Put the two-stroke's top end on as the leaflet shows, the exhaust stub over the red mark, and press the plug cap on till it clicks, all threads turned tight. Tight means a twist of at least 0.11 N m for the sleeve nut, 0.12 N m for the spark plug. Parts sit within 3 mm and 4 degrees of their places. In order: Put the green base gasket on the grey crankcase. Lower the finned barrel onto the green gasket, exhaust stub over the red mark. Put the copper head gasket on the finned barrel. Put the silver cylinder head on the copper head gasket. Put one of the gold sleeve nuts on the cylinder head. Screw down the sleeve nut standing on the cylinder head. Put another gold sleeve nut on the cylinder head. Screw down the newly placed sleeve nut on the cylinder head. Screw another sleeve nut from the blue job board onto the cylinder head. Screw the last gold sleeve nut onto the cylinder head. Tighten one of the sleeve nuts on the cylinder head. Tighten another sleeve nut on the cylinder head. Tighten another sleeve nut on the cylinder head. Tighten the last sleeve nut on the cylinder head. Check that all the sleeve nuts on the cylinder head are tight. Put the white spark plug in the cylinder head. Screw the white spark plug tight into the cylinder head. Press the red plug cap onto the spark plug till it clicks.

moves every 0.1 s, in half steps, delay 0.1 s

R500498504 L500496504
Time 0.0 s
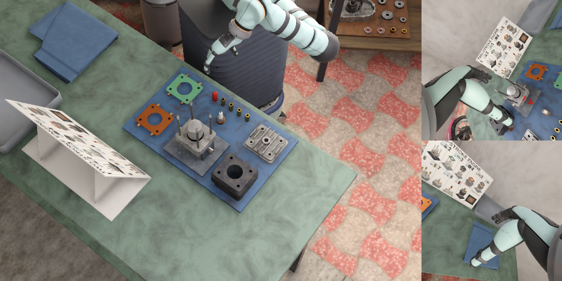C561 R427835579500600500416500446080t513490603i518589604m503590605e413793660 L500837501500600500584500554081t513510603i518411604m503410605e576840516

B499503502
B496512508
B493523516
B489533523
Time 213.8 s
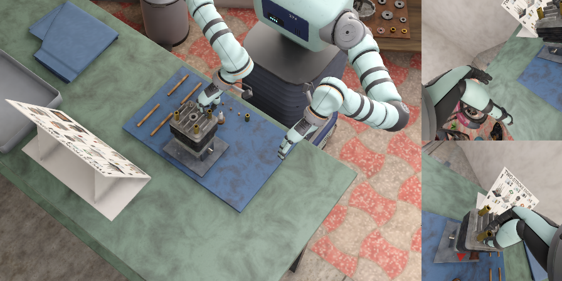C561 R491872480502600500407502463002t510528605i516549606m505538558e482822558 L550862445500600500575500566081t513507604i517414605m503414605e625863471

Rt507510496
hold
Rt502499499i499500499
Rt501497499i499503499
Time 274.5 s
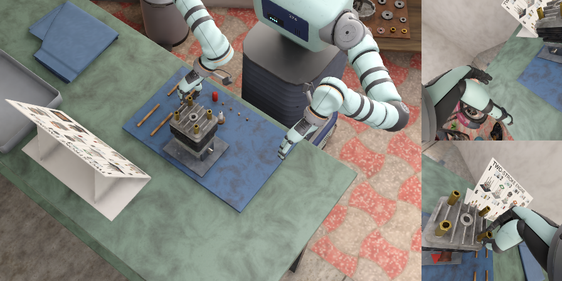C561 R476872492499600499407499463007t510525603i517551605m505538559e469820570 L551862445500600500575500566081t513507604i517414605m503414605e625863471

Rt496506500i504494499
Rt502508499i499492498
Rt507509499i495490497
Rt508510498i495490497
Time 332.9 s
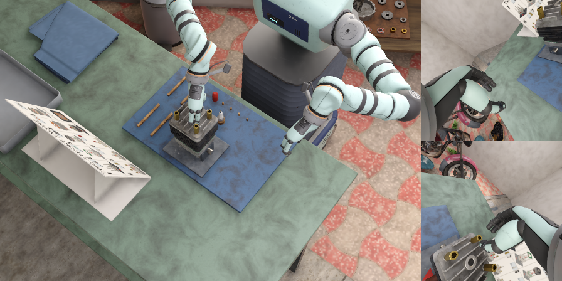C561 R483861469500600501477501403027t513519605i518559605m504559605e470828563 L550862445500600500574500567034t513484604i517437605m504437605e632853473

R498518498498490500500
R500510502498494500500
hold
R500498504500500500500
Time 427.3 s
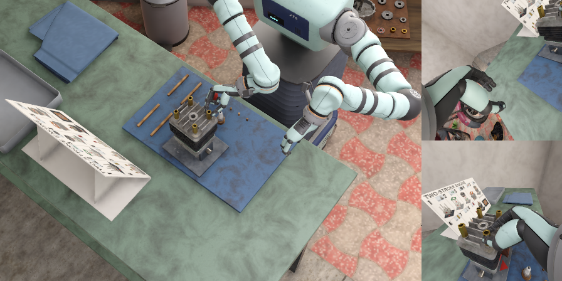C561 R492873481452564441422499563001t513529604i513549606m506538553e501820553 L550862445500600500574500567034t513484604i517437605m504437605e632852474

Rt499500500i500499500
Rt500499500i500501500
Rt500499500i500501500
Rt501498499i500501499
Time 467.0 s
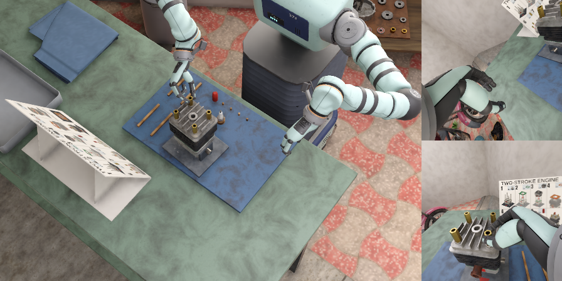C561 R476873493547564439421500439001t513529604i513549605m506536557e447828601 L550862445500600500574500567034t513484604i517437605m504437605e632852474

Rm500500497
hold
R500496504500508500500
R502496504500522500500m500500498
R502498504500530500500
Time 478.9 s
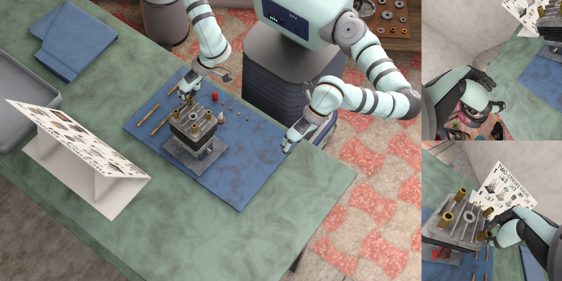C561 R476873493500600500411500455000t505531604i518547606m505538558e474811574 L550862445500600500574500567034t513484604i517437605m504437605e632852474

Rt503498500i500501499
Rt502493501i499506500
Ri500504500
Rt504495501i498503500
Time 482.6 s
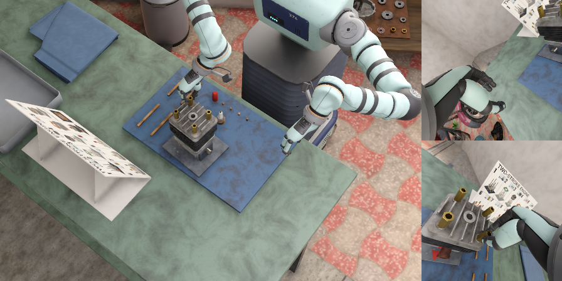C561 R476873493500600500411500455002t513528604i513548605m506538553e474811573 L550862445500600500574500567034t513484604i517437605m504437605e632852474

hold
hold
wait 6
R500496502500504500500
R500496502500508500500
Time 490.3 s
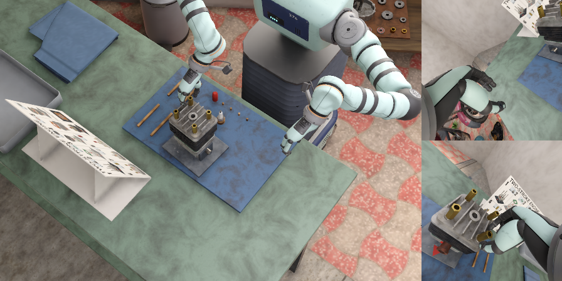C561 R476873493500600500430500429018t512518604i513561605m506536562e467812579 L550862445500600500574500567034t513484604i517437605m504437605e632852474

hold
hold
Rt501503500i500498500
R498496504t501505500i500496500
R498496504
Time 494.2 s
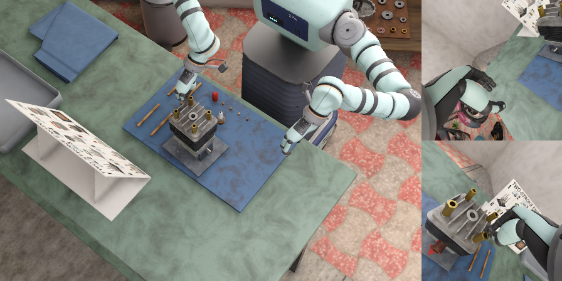C561 R474873492500600500432500427000t508547598i515538602m506538553e466813580 L550862445500600500574500567034t513484604i517437605m504437605e632852474

hold
Rt507511494i504479487
Rt506501499i502489494m500500502
Rt504484505i499509501m500499505
Rt502473506i498521502m500498507
Rt503475506i498520503m499499507
Rt504480504i498515502m499500505
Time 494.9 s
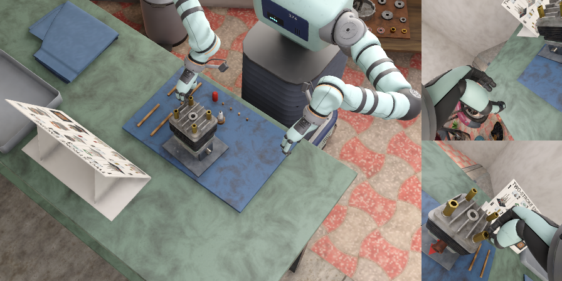C561 R474873493500600500432500427000t508532602i514551604m506536558e466813580 L551862446500600500574500567034t513484604i517437605m504437605e632852474

Rt506488502m500500502
Rt503496501m500500501
hold
Rt500501500
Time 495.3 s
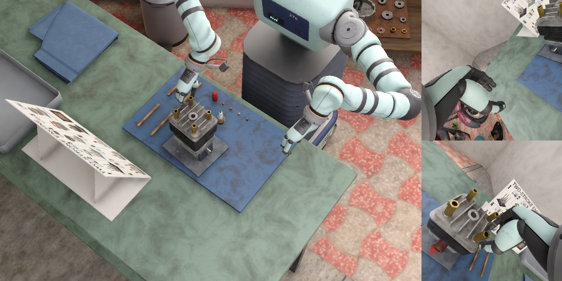C561 R475873492500600500432500427019t513517605i513560606m505536562e466813580 L550862445500600500574500567034t513484604i517437605m504437605e632852474

hold
hold
hold
hold
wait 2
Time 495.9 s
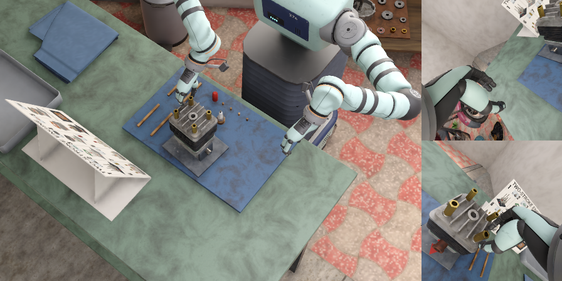C561 R475873492500600500432500427018t513517605i513561605m505536562e466813580 L550862445500600500574500567034t513484604i517437605m504437605e632852474

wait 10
R500496504500494500500
R500496504500488500500
R500498504500486500500
R500498504498484500500
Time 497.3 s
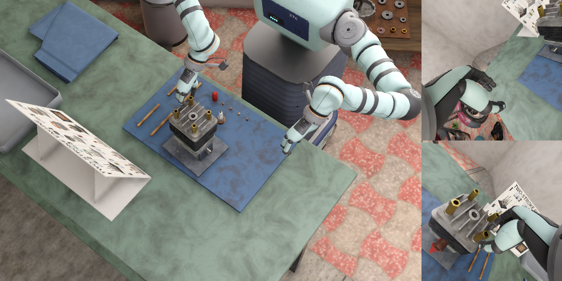C561 R475873493500600500437500422018t513517605i513561605m505536562e465814581 L550862445500600500574500567034t513484604i517437605m504437605e632852474

R500498502498484500500
R500498502500486500500
R500496504500486500500
R500496504500484500500
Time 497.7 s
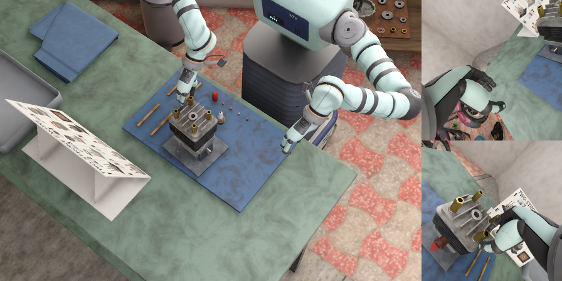C561 R475873492499600500447500415018t513517605i513561605m505536562e462815583 L550862445500600500574500567034t513484604i517437605m504437605e632852474

R500496504500484500500
R498498504500486500500
R500498502500486500500
R500496502500486500500
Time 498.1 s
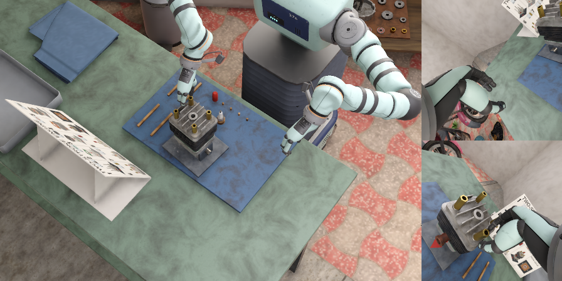C561 R475873492499600500457500410018t513517605i513561605m505536562e460817584 L550862445500600500574500567034t513484604i517437605m504437605e632852474

hold
hold
hold
Rt500506500i500494500
R500498504
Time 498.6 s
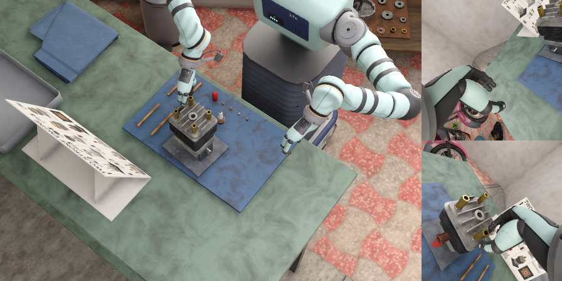C561 R475873492499600500460500408017t513519605i513560606m505536562e460817584 L550862445500600500574500567034t513484604i517437605m504437605e632852474

Rt500506500i500494500
Rt499505500i500494500
Rt500505500i501494500
Rt500505500i501494500
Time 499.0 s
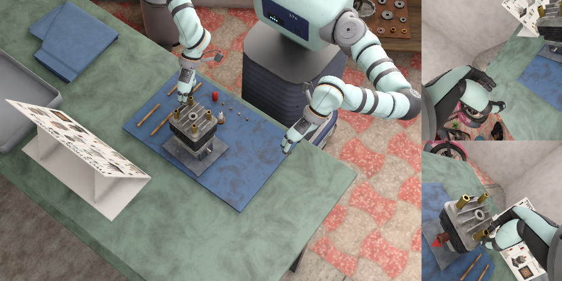C561 R475873492499600500460500408007t513525605i513553606m505536562e460817584 L550862445500600500574500567034t513484604i517437605m504437605e632852474

Rt500501500i501494500
Ri500494500
Rt500500499i500494499
Rt501508498i501495498
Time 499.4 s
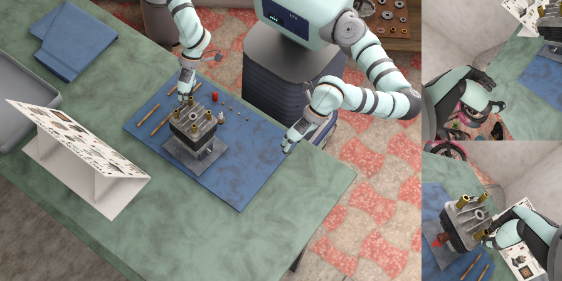C561 R475873493499600500460500408003t512525605i514546606m505536562e460817584 L550862445500600500574500567034t513484604i517437605m504437605e632852474

Rt502518495i503487494m500500498
Rt503526490i504480489m500500497
Rt503519493i502484492
Rt504513494i502484491m500500497
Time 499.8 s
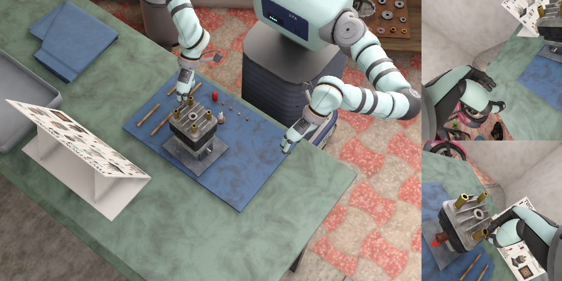C561 R474873492499600500460500408000t511540601i516540604m505536560e460817584 L550862445501600500574500567034t513484604i517437605m504437605e632852474

R504494504500498500500t505513493i503483489
Rt506515492i504480487m500500497
Rt504495504i499507502m500500505
Rm500500505
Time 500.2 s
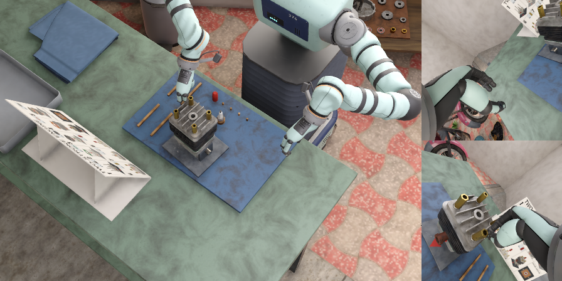C561 R474873492499600500461500408000t507541600i515539603m505536558e460817584 L550862445500600500574500567034t513484604i517437605m504437605e632852474

R502496504t505495504
Rt506502499i500495498m500500501
Rt506515493i503482492m500500498
Rt507526485i506473484m500500497
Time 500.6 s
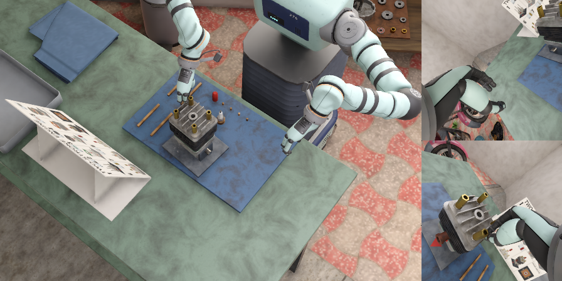C561 R474873492499600500461500408000t509537603i514543604m505536562e460817584 L551862446500600500574500567034t513484604i517437605m504437605e632852474

Rt507525486
Ri505478486m500500497
Rt508512493i503486491m500500499
Rt506495501i500502499m500499501
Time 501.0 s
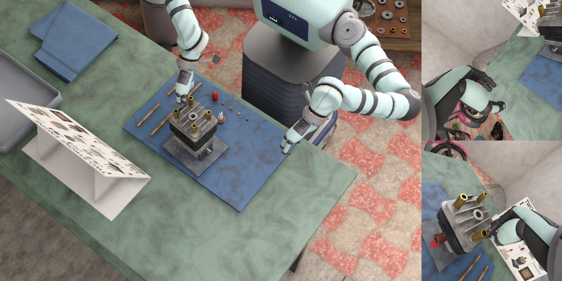C561 R473874492499600500461500408000t508546599i515536601m505537559e459817584 L550862445500600500574500567034t513484604i517437605m504437605e632852474

Rt503478505i498519503m500499503
Rt502474506i497523504
Rt503477505
Rt504487502m500500501
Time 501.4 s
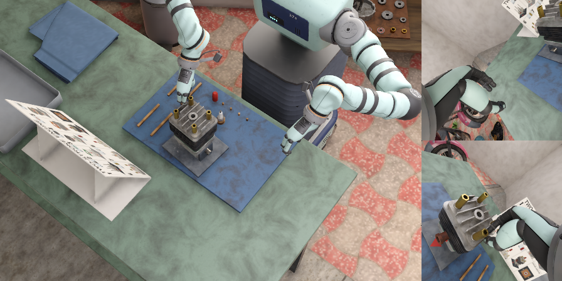C561 R474873492499600500461500408010t510524604i513557605m505536562e460817584 L551862446500600500574500567034t513484604i517437605m504437605e632852474

hold
hold
hold
hold
hold
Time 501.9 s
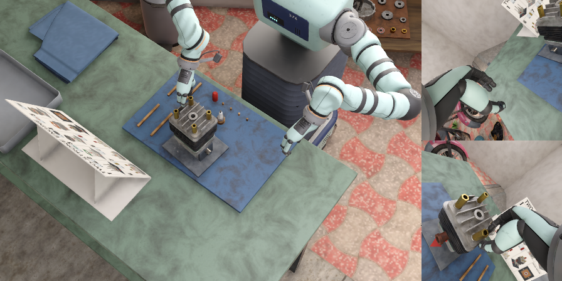C561 R474873492499600500461500408017t513518605i513560606m505536562e460817584 L550862445500600500574500567034t513484604i517437605m504437605e632852474

hold
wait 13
R500496504500514500500
R500496504500526500500
R500498504498530500500
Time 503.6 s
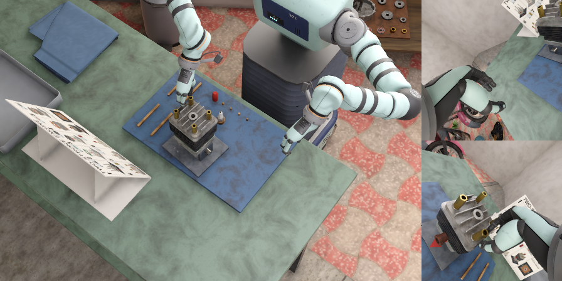C561 R474873492499600500452500412017t513518605i513560606m505536562e461816583 L550862445500600500574500567034t513484604i517437605m504437605e632852474

R500498504498530500500
R500498502500530500500
R498496504500530500500
R500496504500530502500
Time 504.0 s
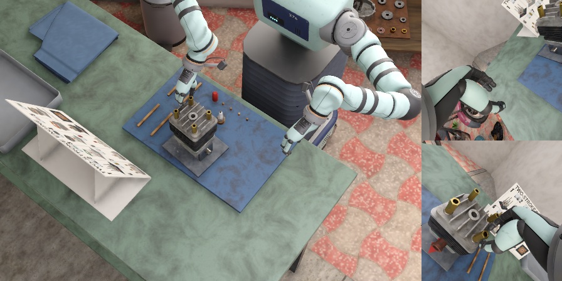C561 R474873492500600500435500424017t513518605i513560606m505536562e464814581 L550862445500600500574500567034t513484604i517437605m504437605e632852474

R500496504500530502500
R500498504500530500500
R500498502500530500500
R500496502500530500500
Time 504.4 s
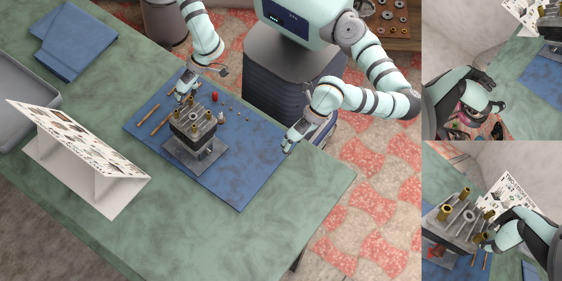C561 R474873492499600500419500441017t512518605i513560606m505536562e469812577 L550862445500600500574500567034t513484604i517437605m504437605e632852474

R500498504500528500500
R500498504500516500500
R500496502
Rt502501500
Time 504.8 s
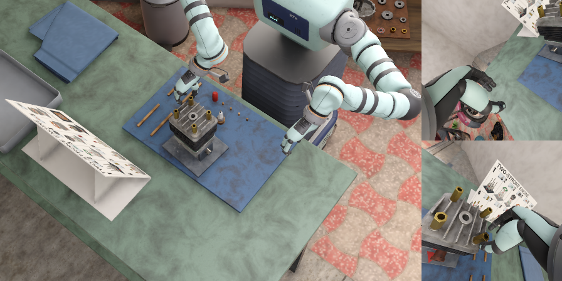C561 R474873493499600500411500455018t511517605i513560606m505536562e473812574 L550862445500600500574500567034t513484604i517437605m504437605e632852474

hold
Rt502502500i500496500
Ri500494500
Ri500493500
Rt501502500i500493500
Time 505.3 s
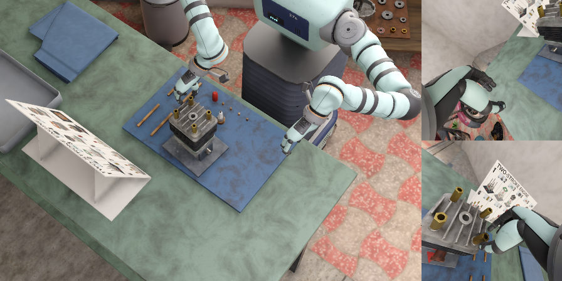C561 R474873493499600501411500454016t511517605i513555606m505536562e473812574 L550862445500600500574500567034t513484604i517437605m504437605e632852474

Ri501493500
Ri501493500
Ri501493500
Ri501493499
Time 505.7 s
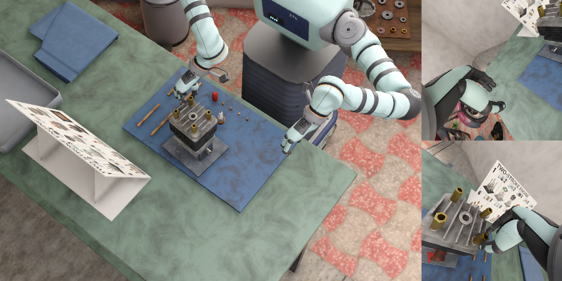C561 R474873493499600500411500454012t511517605i514547606m505536562e473812574 L550862445500600500574500567034t513484604i517437605m504437605e632852474

Rt502507499i501495498
Rt503517496i502487494m500500498
Rt504528491i504480488m500500497
Rt505532487i505477484
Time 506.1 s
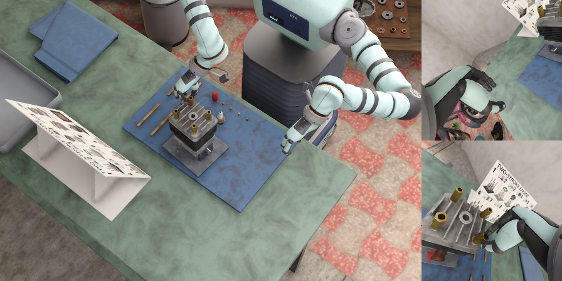C561 R474873493499600501411500454001t509524604i515539603m505536560e473812574 L550862446500600500574500567034t513484604i517437605m504437605e632852474

Ri505479485m500500497
R504496502t508521490i505479486m500500497
Rt507514494i504481488
R506492506t505489506i498513505m500500505
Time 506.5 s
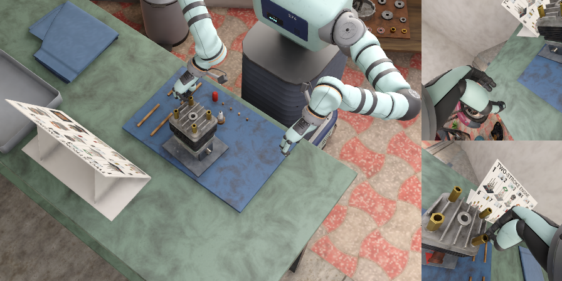C561 R473874492499600501411500455000t508541598i516534601m505536557e473812574 L550862445501600500574500567034t513484604i517437605m504437605e632852474

Rt505492507
R502496504t505494506
Rt505498503
Rt505501501i499501500
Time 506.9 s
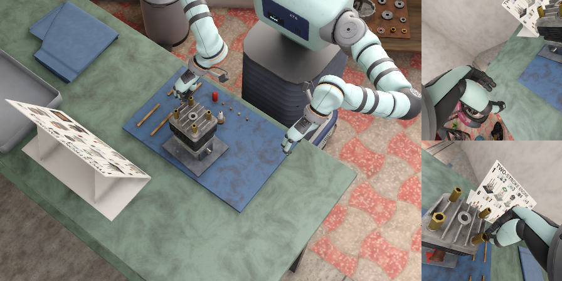C561 R473873493499600500411500454000t508536604i514546605m505536563e473812574 L551862446500600500574500567034t513484604i517437605m504437605e632852474

Rt505510496i502487495m500500498
Rt507521490i505476488m500500497
Rt507527485i506472483
Rt507521488i504479487
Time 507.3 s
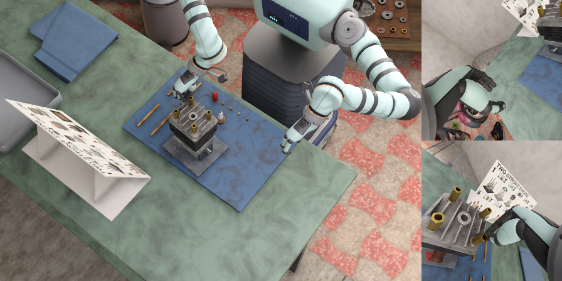C561 R473873492499600500411500454000t507542601i515537602m505536560e473812574 L550862445500600500574500567034t513484604i517437605m504437605e632852474

Rt507500498i500500498m500500501
Rt503478504i497520504m500500502
Rt503475505i497523505
Rt504475506i497524505m500500502
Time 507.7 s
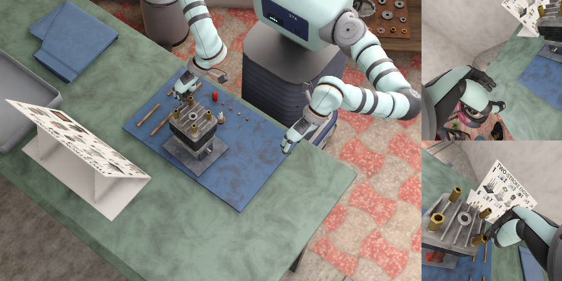C561 R473873492499600500411500454000t507539600i515540601m505537561e473812574 L550862445500600500574500567034t513484604i517437605m504437605e632852474

Rt506482504
Rt507487502
Rt506492500
Rt505495500
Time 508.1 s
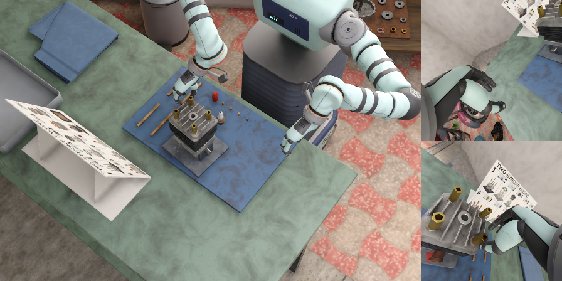C561 R473873493499600501411500454020t511516605i513560605m505537563e473812574 L550862445500600500574500567034t513484604i517437605m504437605e632852474

Rt504498500
Rt502501500
Rt499504500
Rt497505500
Rt497505500
Rt497506500
hold
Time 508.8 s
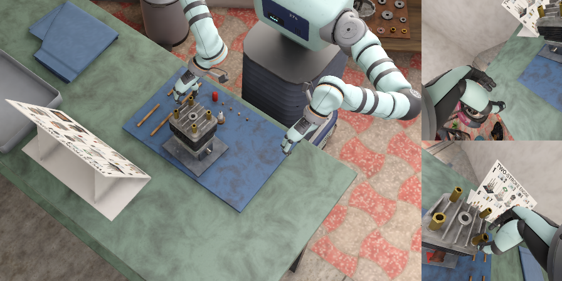C561 R473873493499600500411500455021t513515605i513560605m505537563e473812574 L551862445500600500574500567034t513484604i517437605m504437605e632852474

Rt499506499
hold
Rt501504499
Rt502504499
